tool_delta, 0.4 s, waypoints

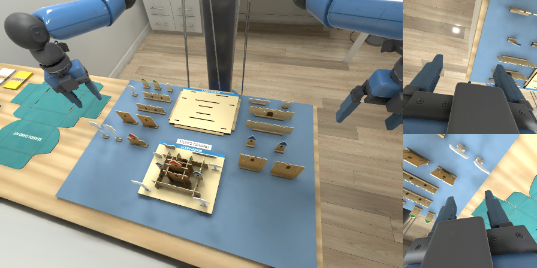R -412 424 418, 0 100 0, -89 0 -46, 54. L 353 391 261, 0 100 0, -96 0 27, 94. Base. Camera 1421, -8 85 52, 100 9 0

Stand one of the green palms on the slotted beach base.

R527527528500501440461 L500500500 B500500500
